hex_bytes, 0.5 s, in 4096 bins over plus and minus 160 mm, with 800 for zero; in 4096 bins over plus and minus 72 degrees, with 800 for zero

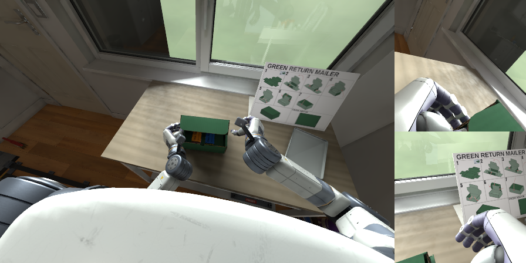R 174 456 322, -33 76 55, 74 -15 65, 50, tips 15 15 124, 21 79 125, 4 79 125, -13 79 121, -27 82 110. L -79 503 355, 38 37 85, 91 0 -41, 0, tips 15 -38 124, 22 -53 125, 4 -53 125, -12 -59 121, -27 -50 110. Base. Head 10 57. Camera 1375, 0 84 55, 100 0 0

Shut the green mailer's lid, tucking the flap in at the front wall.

A7F7D37FB9E15D26296C57FF7DD800800824800800826801800826800800824800800800800800800800FFF800800800800800800800800800800800800800800800800800800800800
